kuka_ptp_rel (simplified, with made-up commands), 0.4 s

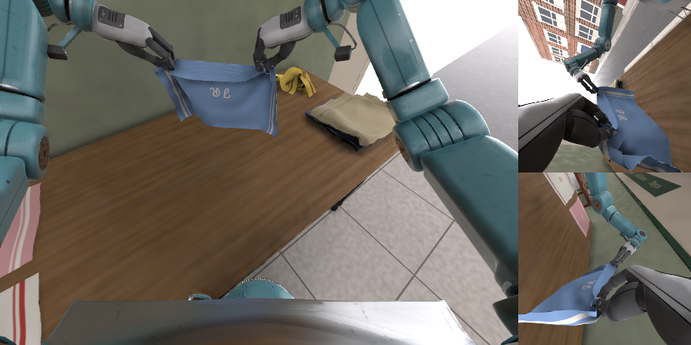R joints 86 13 -38 70 78 -76 -60, 647 -20 1074, 47 23 -86, -11 97 20, 0, tips 19 49 121, 23 62 124, 4 43 122. L joints 85 32 -28 60 93 -92 -83, 651 240 1074, 45 -24 -86, 14 97 -20, 0, tips 16 -48 123, 21 -61 124, 4 -55 125. Torso joints 236. Base. Head 0 55. Camera 170 0 1278, 57 0 -82, 0 -100 0

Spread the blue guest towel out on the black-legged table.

R: PTP_REL {A1 6.14, A2 -4.95, A3 1.73, A4 -17.04, A5 1.15, A6 2.99, A7 -13.15}
L: PTP_REL {A1 11.48, A2 -7.80, A3 -1.20, A4 -24.83, A5 -2.91, A6 1.24, A7 -15.47}
